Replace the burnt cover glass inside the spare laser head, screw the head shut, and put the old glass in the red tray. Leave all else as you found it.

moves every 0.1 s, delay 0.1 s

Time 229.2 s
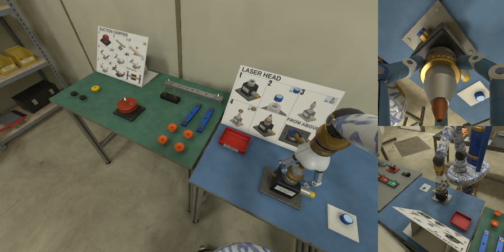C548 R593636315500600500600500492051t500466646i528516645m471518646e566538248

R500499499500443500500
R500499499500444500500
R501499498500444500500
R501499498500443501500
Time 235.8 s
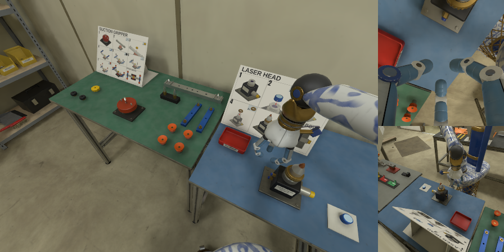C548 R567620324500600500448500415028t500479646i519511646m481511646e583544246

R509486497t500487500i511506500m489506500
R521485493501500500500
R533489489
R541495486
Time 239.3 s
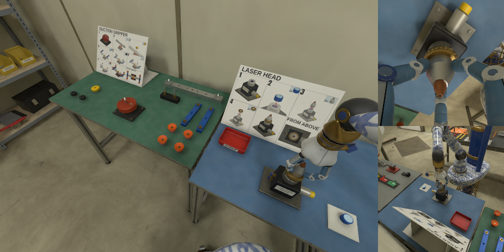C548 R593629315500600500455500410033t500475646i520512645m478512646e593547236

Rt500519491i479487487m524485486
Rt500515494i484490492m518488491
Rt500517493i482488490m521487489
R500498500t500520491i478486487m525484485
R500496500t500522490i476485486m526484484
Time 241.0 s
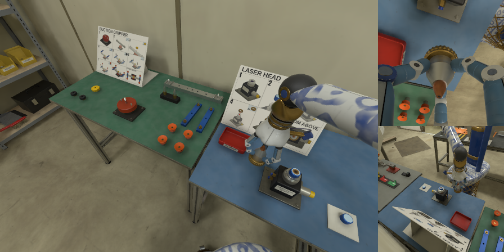C548 R559623327500600499433500426033t500475646i520511645m478512646e580543249

R481546506501512501500
R491550502500512501500
R498551501501511500500
R500545500501509500500
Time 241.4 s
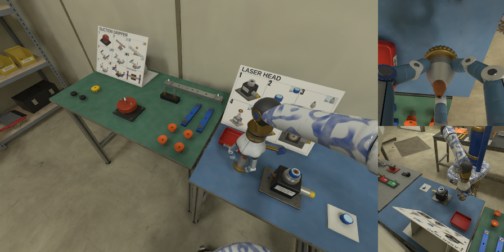C548 R552643329500600499421499439033t500475646i520511645m478512646e579548260

R501537499501507500500
R501526499501504500500
R501517499500502500500
R501510499
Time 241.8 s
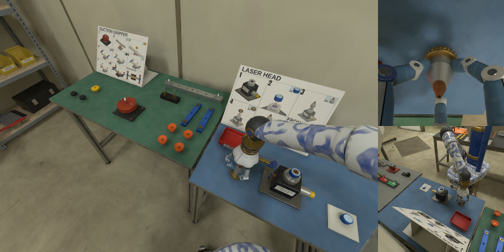C548 R552657329500600500416500446033t500475646i520511645m478512646e580552266

R501505499
R500502500
R500501500
hold
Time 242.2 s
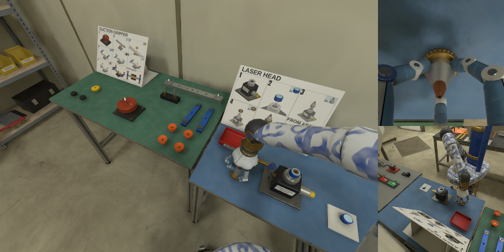C548 R552660329500600500416500446033t500475646i520511645m478512646e581553268

hold
Rt500517492i482489490m519486489
Rt500506498i494496497m507495497
Rt500499500i501500500m499500500
Rt500499500i501500500m499501500
R500500500500501500500t500498500i501500500m499500500
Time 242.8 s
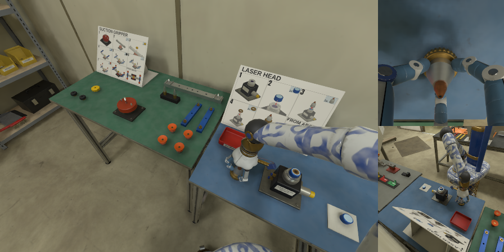C548 R552660329500600500416500446035t500474646i521512646m477513646e581553268

R500499500t500498500i501501500m499501500
R500494500t500497500i502501500m498501500
R501487500t500498500
R500478500t500499500
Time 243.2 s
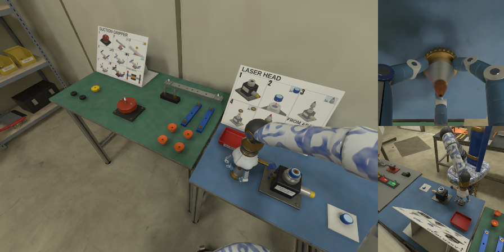C548 R552659329500600500415500447040t500471646i523513646m476514646e580553267

R500470500t500499500i502502500m498501500
R502462499i503502500e499489483
R506457498t500499501i502502501
R514456496t500499501i502501501
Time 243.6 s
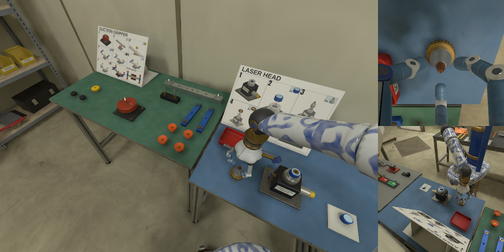C548 R552646329500600500415500447044t500470646i525515646m474515646e579548261

R522457493500499500500
R532465489
R541475486
R548486485
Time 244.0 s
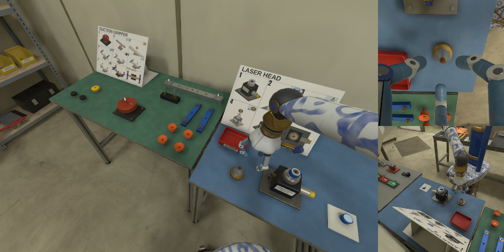C548 R561629326500600501415501447046t500469647i527516647m473515646e578543250

R550495484
R550500483
R547503484
R536512488
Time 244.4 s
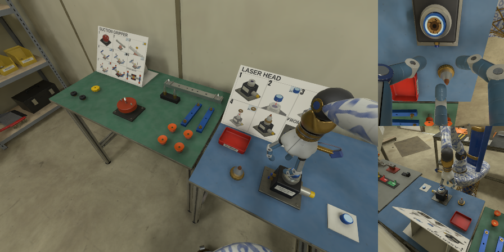C548 R582625319500600500416500446046t500469647i527516647m473515646e581541241

R522520493
R510519497
R503513499
R500508500
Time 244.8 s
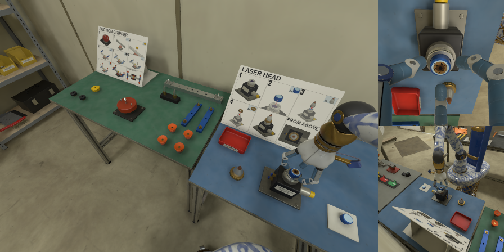C548 R593632315500600500416500446046t500469647i527516647m473515646e586543239

R499505500
R500502499
hold
hold
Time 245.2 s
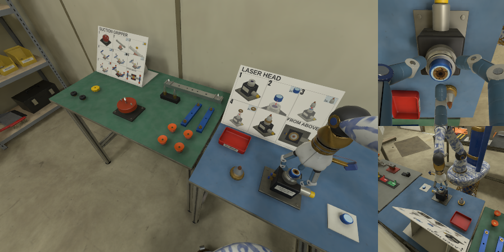C548 R593635315500600500416500446046t500469647i527516647m473515646e587544240

hold
Rt500506500i495497500m504498501
R500500501t500511500i490494500m509495501
Rt500503499i496498499m503499499
Rt500508497i489494496m511494496
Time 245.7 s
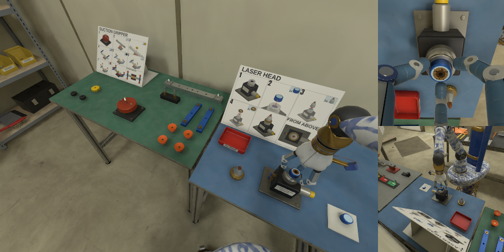C548 R593635315500600500416500446034t500476647i522512647m478513647e587544240

Rt500503500i497498500m504498500
Rt500505499i495497498m505497499
Rt500509497i488493495m512493495
Rt500515493i480489489m519489489
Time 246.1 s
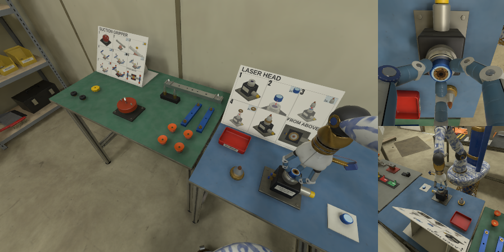C548 R593635315500600500416500447029t500478646i519511646m481511646e587544240

hold
R500498500i482490490
R500496500
R500493500
